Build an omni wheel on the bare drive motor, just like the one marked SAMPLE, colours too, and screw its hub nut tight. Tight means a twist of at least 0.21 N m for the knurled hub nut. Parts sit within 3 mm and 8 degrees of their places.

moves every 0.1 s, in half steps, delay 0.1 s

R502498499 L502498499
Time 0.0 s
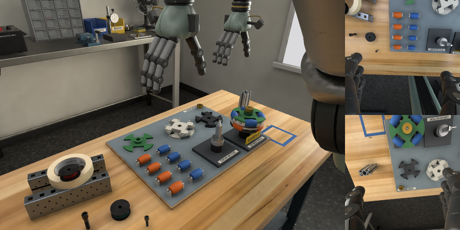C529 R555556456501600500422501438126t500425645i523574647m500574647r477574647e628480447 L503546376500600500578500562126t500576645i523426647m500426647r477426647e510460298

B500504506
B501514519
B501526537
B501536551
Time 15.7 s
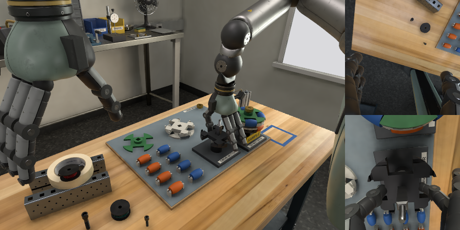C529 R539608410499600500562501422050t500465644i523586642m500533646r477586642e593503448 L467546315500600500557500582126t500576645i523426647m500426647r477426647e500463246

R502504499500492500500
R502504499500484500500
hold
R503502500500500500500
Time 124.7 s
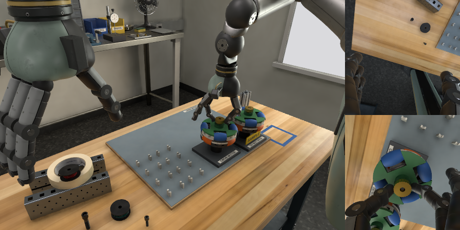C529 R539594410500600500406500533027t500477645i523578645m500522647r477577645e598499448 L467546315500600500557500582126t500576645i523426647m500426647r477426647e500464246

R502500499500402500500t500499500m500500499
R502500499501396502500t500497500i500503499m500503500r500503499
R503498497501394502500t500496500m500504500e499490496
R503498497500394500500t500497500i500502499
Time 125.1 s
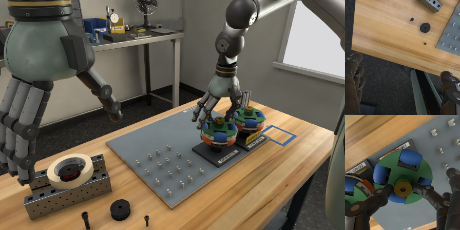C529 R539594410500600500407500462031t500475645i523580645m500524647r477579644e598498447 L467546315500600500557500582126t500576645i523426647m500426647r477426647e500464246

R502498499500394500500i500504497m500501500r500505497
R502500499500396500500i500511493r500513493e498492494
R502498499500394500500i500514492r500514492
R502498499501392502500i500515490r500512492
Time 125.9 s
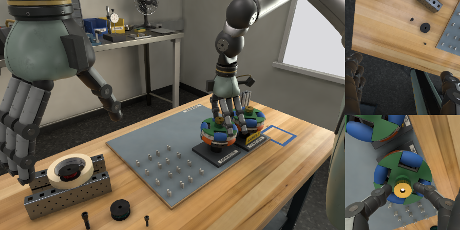C529 R539594410501600500541499409035t500473645i523600632m500526647r477601630e598494446 L467546315500600500557500582126t500576645i523426647m500426647r477426647e500463246

R502500499501394502500
R503498500501396502500r500501499
R502498499500396500500i500501499r500502498e498490494
R502498499500394500500
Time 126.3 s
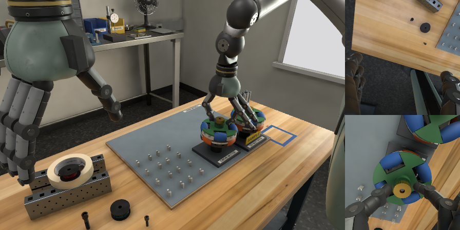C529 R539594410500600500594500466035t500473645i523602630m500526647r477601631e598492445 L467546315500600500557500582126t500576645i523426647m500426647r477426647e500463246

R502498499501394502500
R502498499501394502500e498490494
R503498500500396500500e496502498
R503498500500396500500
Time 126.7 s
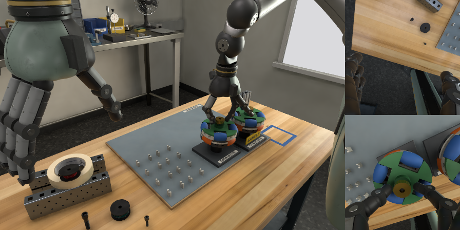C529 R539594410500600500590500544035t500473645i523602629m500526647r477601631e598490443 L467546315500600500557500582126t500576645i523426647m500426647r477426647e500463246

R502500499500392500500
R502500499501394502500
R502498499501396502500
R502498499500394500500
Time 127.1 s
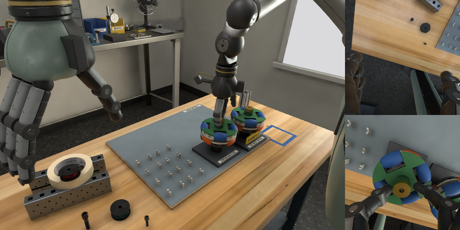C529 R539594410500600500531500595035t500473645i523602629m500526647r477601631e598490444 L467546315500600500557500582126t500576645i523426647m500426647r477426647e500464246

R502498499500394500500
R502500499500396500500e498490494
R503500500501400502500
R503498500501440502500
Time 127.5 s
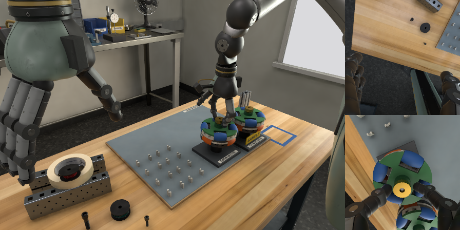C529 R539594410500600500454500589035t500473645i523602629m500526647r477601631e597489443 L467546315500600500557500582126t500576645i523426647m500426647r477426647e500464246

R502498499500478500500
R502498499
hold
Rt500502500m500498500r500502498
R502498499500502500500t500505500m500494500
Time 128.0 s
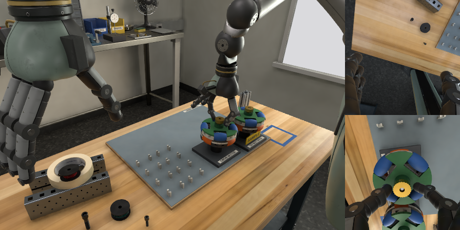C529 R539594410500600500438500579035t500473645i523602629m500526647r477601631e598488442 L467546315500600500557500582126t500576645i523426647m500426647r477426647e500464246

R502498499500504500500
R502500499500506500500t500505500m500494500
R503500500500510500500t500499500m500494500
R503498500500518500500t500503499i500499501m500495498r500502498
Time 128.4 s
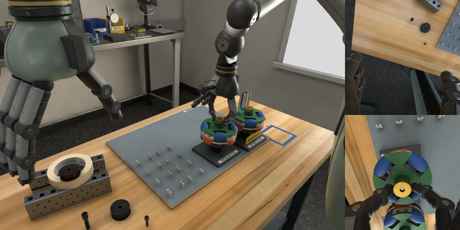C529 R539594410500600500440500580027t500477645i523602629m500521647r477600631e597488442 L467546315500600500557500582126t500576645i523426647m500426647r477426647e500464246

R502500499500528500500t500508497i500496504m500489495r500499500
R503500497500544500500t500513496i500494505m500483493r500496503e497500500
R502498499500562500500i500494505r500495504
R502498499500582500500i500494505m500483494r500496503
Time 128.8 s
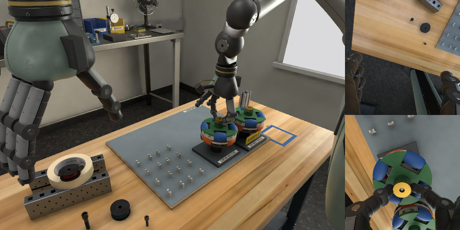C529 R539594410500600500459500591024t500478645i523599632m500519646r477596635e598489443 L467546315500600500557500582126t500576645i523426647m500426647r477426647e500464246

R502498499500596500500i500494505r500497502
R503498500500602500500i500493505r500498501e498506504
R502498499500602500500r500499500
R502498499500604500500
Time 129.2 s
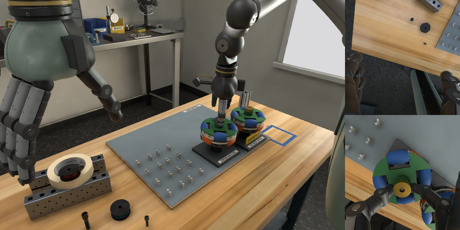C529 R539594410501600500526500597024t500478645i523592638m500519646r477588641e598491444 L467546315500600500557500582126t500576645i523426647m500426647r477426647e500463246

R501498502500604500500i500496502e501510504
R501498502500604500500
R503498500500604500500i500495503
R501498502500602500500i500495503e497506503
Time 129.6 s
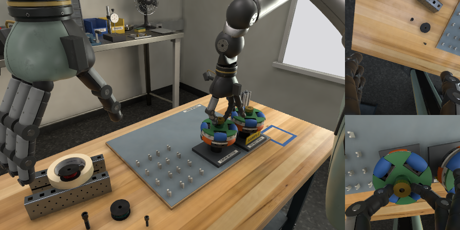C529 R539594410500600500587500550024t500478645i523586641m500519646r477584643e598493445 L467546315500600500557500582126t500576645i523426647m500426647r477426647e500464246

R501498502500602500500
R501498502500604500500
R501498502500604500500e497506503
R501498502500602500500
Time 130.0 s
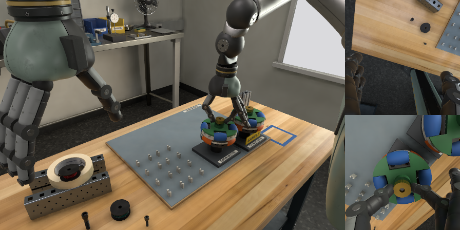C529 R539594410500600500596500474024t500478645i523582644m500519646r477584643e598495446 L467546315500600500557500582126t500576645i523426647m500426647r477426647e500464246

R503498500500604500500
R504498502500602500500e498506501
R504500502499602498500
R503498500499604498500
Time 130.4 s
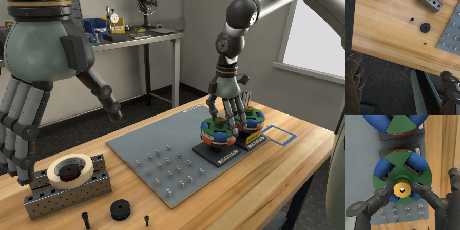C529 R539594410500600500550500414024t500478645i523582644m500520647r477584643e598496447 L467546315500600500557500582126t500576645i523426647m500426647r477426647e500463246

R504498502500602500500e498506501
R504500502500602500500
R503498500500602500500
R503498500499604498500e496506501
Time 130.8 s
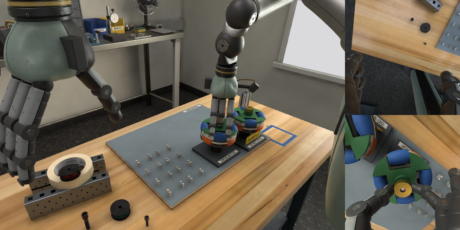C529 R539594410500600500475500403024t500479645i523582644m500520647r477584643e598498448 L467546315500600500557500582126t500576645i523426647m500426647r477426647e500463246

R503498500499604498500e498490494
R504498499500604500500e497484490
R504498499500602500500
R503498500500602500500e498502501
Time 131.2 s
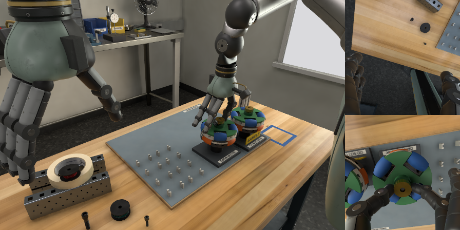C529 R539594410500600500413500450024t500479645i523582644m500520647r477584643e598497447 L467546315500600500557500582126t500576645i523426647m500426647r477426647e500464246

R503500500500602500500
R503498500500602500500
R503498500500596500500e498506501
R503498500500560500500
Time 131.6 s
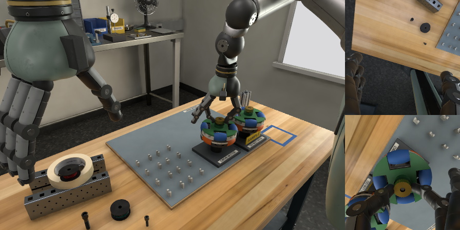C529 R539594410500600500403500525024t500479645i523582644m500520647r477584643e598499448 L467546315500600500557500582126t500576645i523426647m500426647r477426647e500463246

R502498499
hold
hold
R503498500500496500500t500508497m500486495r500504498
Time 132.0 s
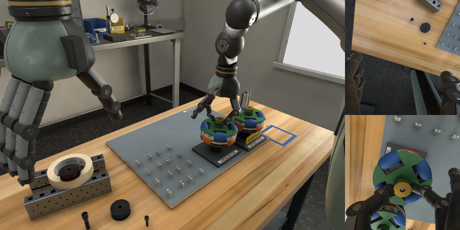C529 R539594410500600500413500550024t500479645i523582644m500520647r477584643e598499448 L467546315500600500557500582126t500576645i523426647m500426647r477426647e500464246

R503498500500488500500t500503499m500495499r500501499
R503498500500468500500t500499500m500501500r500499500
R502498499500444500500
R502498499500420500500t500499500m500501500r500497502e497492497
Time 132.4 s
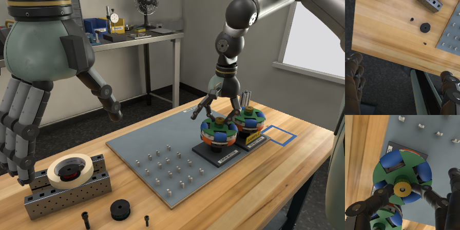C529 R539594410500600500408500539026t500478645i523582644m500521647r477584643e598499448 L467546315500600500557500582126t500576645i523426647m500426647r477426647e500464246

R502500499500404500500t500499500r500499501
R502500499500396500500t500497500i500504498m500502500r500501500e499490496
R502500499500394500500t500496500m500504499r500503498
R502498499501392502500t500497500m500504499r500504497
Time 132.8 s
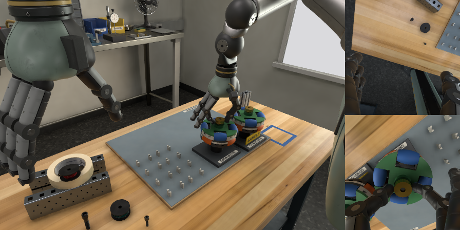C529 R539594410500600500404500472029t500476645i523582644m500523647r477583644e598497447 L467546315500600500557500582126t500576645i523426647m500426647r477426647e500464246

R503498497501396502500i500506496m500502500r500507495e499492496
R503498500500394500500i500509494r500510494
R502498499500396500500i500509493r500515489e496490495
R502498499500394500500i500510493m500499500r500510492
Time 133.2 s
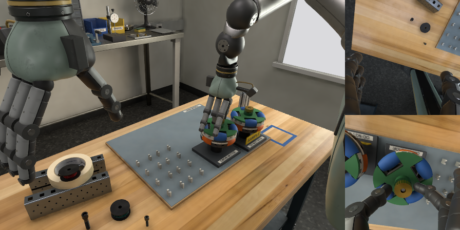C529 R539594410500600500454500411036t500473645i523589639m500526647r477587641e598495446 L467546315500600500557500582126t500576645i523426647m500426647r477426647e500464246

R502498499501394502500i500509493r500508494
R502500499501394502500i500507494r500507494e498492494
R502500499500392500500
R502498499500394500500i500502498r500502498
